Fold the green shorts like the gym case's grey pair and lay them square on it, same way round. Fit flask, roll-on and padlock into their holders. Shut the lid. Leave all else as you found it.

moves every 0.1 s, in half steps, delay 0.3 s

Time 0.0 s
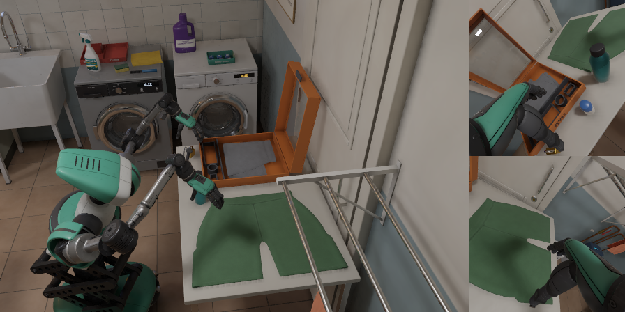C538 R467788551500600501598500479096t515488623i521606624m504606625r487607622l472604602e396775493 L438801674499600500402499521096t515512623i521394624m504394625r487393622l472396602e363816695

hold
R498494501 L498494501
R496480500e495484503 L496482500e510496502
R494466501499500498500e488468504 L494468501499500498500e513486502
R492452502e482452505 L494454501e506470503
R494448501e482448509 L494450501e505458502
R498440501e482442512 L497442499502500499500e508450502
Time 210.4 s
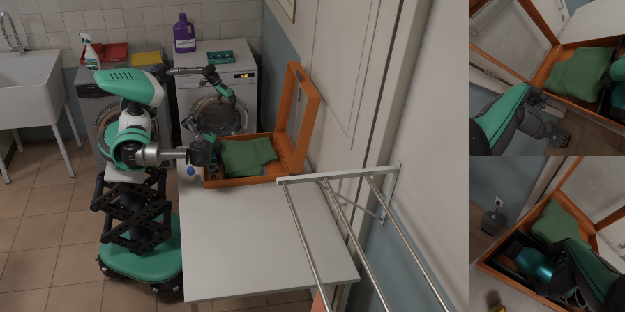C538 R460841703497600498599503515058t515510624i521583625m504583625r487583622l472585609e456782618 L482804750500600500411500545031t515476624i521430625m504430625r488430621l472428609e388777799

R500472500
R500470500m500494500
R500478500m500491499
hold
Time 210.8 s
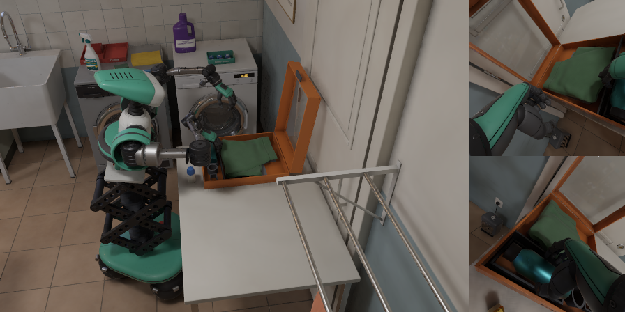C538 R461838703497600498599503514062t515510624i521583625m504592626r487583622l472585609e457781618 L482804750500600500411500545031t515476624i521430625m504430625r488430621l472428609e388777799

Rm500497500
hold
L500498500
R498490501e496510502 L497488499e502500499
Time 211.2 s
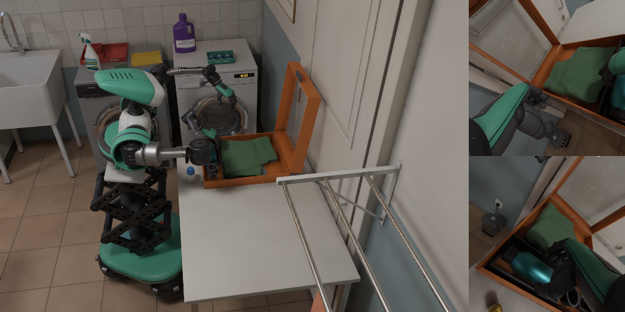C538 R461834703497600498599503515058t515510624i521583625m504584625r487583622l472585609e457780617 L482804750500600500411500545031t515476624i521430625m504430625r488430621l472428609e388777799

R498474501e490522498 L497472499e501492497
R497456499501500497500e483520498 L497456499501500497500e502480495
R497446499e479514500 L497444499e503476494
R497448499e478506501 L497448499e505478493
R500458500e478496501 L500456500e505474493
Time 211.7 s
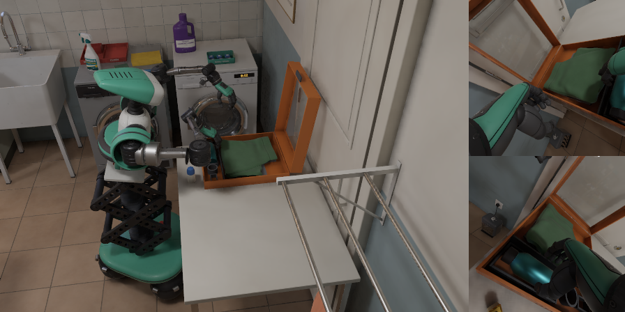C538 R461831704497600498599503515058t515510624i521583625m504584625r487583622l472585609e456782617 L482801750500600500411500545031t515476624i521430625m504430625r488430621l472428609e388776799

R500462500e478490501 L503460501e502470492
R500460500e477490503 L500460500e502470492
R500460500e477492503 L500460500e502472492
R499462498e475494504 L500462500e504476491
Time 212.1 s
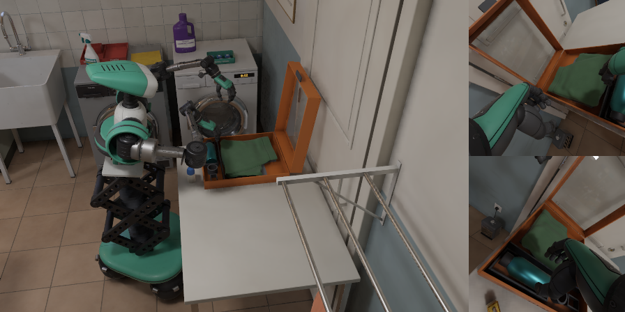C538 R460821704498600498599502515058t515510624i521583625m504584625r487583622l472585609e451783617 L481790750501600500411501545031t515476624i521430625m504430625r488430621l472428609e389771797

R499466498e473500505 L502466499e506478490
R500472500499500503500e470506507 L502474499501500502500e503482489
Re472522511 Le504498491
L501500502
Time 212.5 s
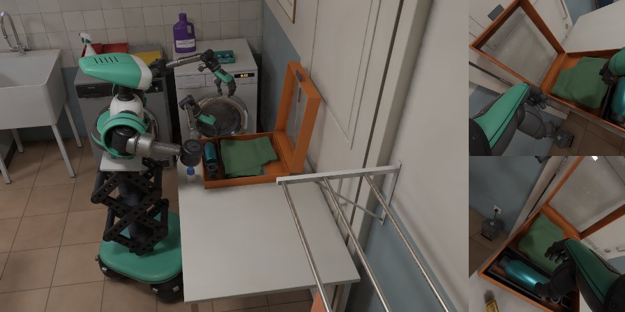C538 R460812703498600498599502515058t515510624i521583625m504583625r487583622l472585609e447781617 L481782750501600500411501545031t515476624i521430625m504430625r488430621l472428609e390765795

R500504500
R503498501
hold
Rt500499500i500501500m500501500r500502500l500502500 L499496498
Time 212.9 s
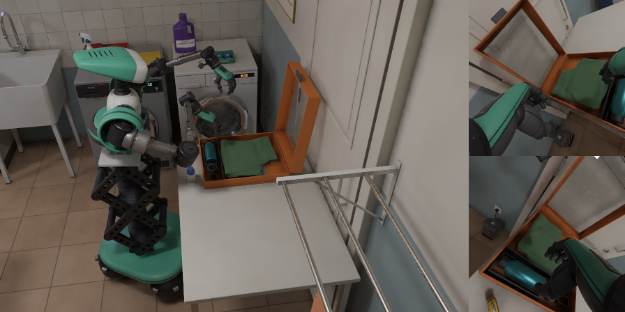C538 R460809703496600497599504515058t515510624i521583625m504583625r487583622l472585609e441784619 L481779750500600500411500545031t515476624i521430625m504430625r488430621l472428609e390764794

R497498495502496499500t500495500i500505500m500505500r500506500l500505499
R495498487502488499500
R494500476500480500500e501492456
R493502470500472500500
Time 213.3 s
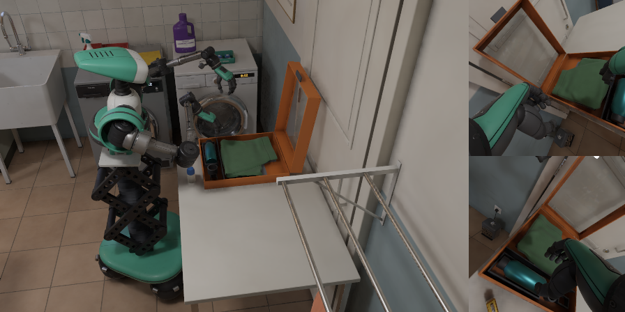C538 R461809703497600497599504515058t515510624i521583625m504584625r487584622l472586609e442784619 L482779750500600500411500545031t515476624i521430625m504430625r488430621l472428609e391764794

R492502468502470499500l500501500
R491504466502470499500
R492502468502470499500
R492504468502468499500
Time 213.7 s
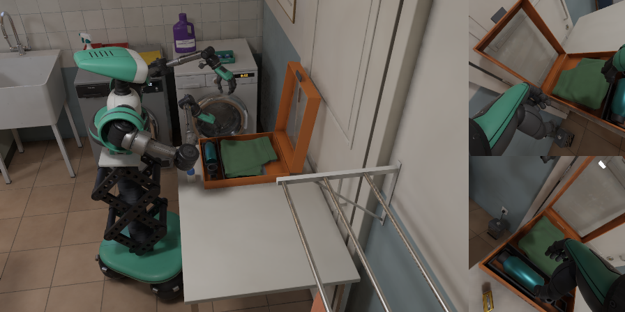C538 R460809699498600497596503528067t515506624i521588625m504588625r487589622l472590609e442783611 L482779750500600500411500545031t515476624i521430625m504430625r488430621l472428609e391764794

R492504468502468499500
R492504468502470499500
R491504466501470502500
R491506466501470502500
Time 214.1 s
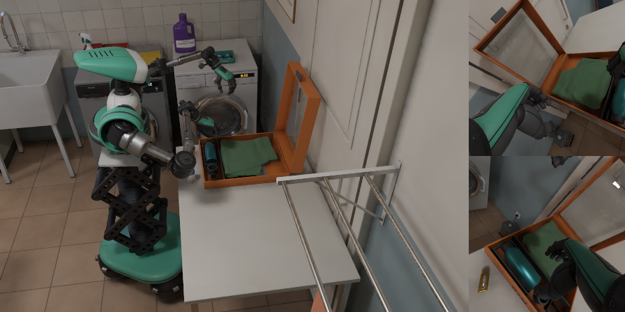C538 R458810693499600498587501548068t515505624i521588625m504588625r487589622l472591609e439783598 L482779750500600500411500545031t515476624i521430625m504430625r488430621l472428609e391764794

R492506468502470499500
R492506468502470499500
R492506468502468499500
R492506468502468499500
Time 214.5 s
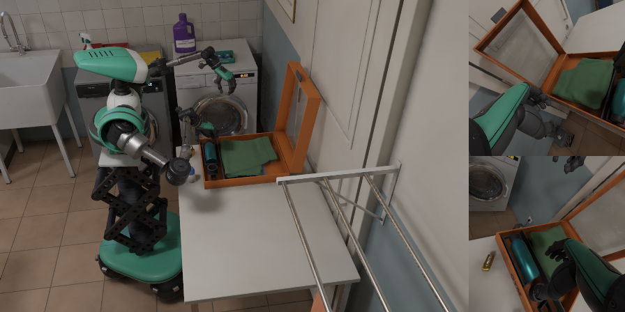C538 R456811686500600499575501567068t515505624i521588625m504588625r487589622l472591609e435782586 L482779750500600500411500545031t515476624i521430625m504430625r488430621l472428609e391764794

R490506469500470500500
R490506469500470500500
R490508469501470502500
R487508468501470502500
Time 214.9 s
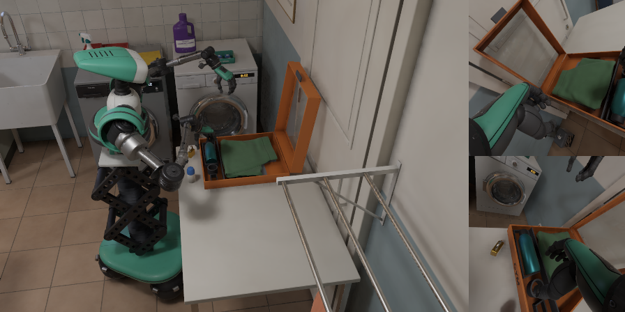C538 R454813679501600501557499582068t515505624i521588625m504588625r487589622l472591609e429781576 L482779750500600500411500545031t515476624i521430625m504430625r488430621l472428609e391764794

R486508469500470500500
R482508471500468500500
R482510471498468501500
R482510471498470501500
